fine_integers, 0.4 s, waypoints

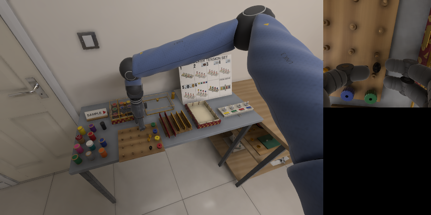R 626 167 44, -1 1 -100, 91 41 0, 22, tips 0 -23 158, 15 21 160, -15 21 160. Base. Head 4 43. Camera 139 4 654, 72 5 -69, 7 -100 0
62556,16717,4437,-16993,-26279,-60,2190,0,-2304,15826,1517,2139,16025,-1517,2132,15996,0,0,0,735,7551

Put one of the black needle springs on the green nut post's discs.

62502,16729,999,-16570,-26519,-56,2208,0,-2296,15826,1517,2193,16019,-1517,2143,15989,2,-4,0,723,7545
